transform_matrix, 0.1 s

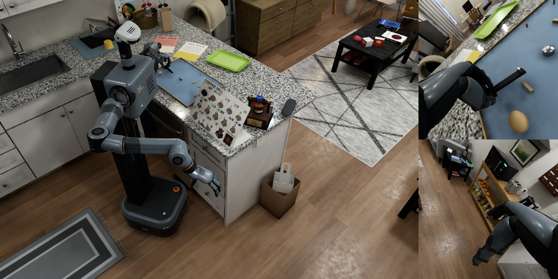R 628 -445 315, 0 0 -100, 100 7 0, 96, tips 16 -13 122, 29 106 123, 6 107 124, -18 107 121. L -138 749 50, 1 -2 -100, -56 -83 1, 20, tips 16 -28 123, 25 -65 124, 6 -64 124, -13 -42 57. Base. Camera 948 -1251 1494, -24 66 -71, 95 32 -2
right matrix: -0.067 0.998 -0.002 0.628 0.998 0.067 0.000 -0.445 0.000 -0.002 -1.000 0.315; gripper: 0.096; thumb: 0.016 -0.013 0.122; index: 0.029 0.106 0.123; middle: 0.006 0.107 0.124; ring: -0.018 0.107 0.121
left matrix: 0.829 -0.559 0.007 -0.138 -0.558 -0.829 -0.016 0.749 0.015 0.009 -1.000 0.050; gripper: 0.020; thumb: 0.016 -0.028 0.123; index: 0.025 -0.065 0.124; middle: 0.006 -0.064 0.124; ring: -0.013 -0.042 0.057
base: 0.000 0.000 0.000

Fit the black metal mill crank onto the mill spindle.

right matrix: -0.067 0.998 0.000 0.627 0.998 0.067 0.001 -0.446 0.001 0.000 -1.000 0.314; thumb: 0.017 -0.012 0.122; index: 0.029 0.107 0.123
left matrix: 0.829 -0.559 0.009 -0.126 -0.559 -0.829 -0.016 0.750 0.016 0.009 -1.000 0.095; gripper: 0.005; thumb: 0.021 -0.062 0.109; index: 0.024 -0.048 0.118; middle: 0.006 -0.046 0.116; ring: -0.013 -0.041 0.057
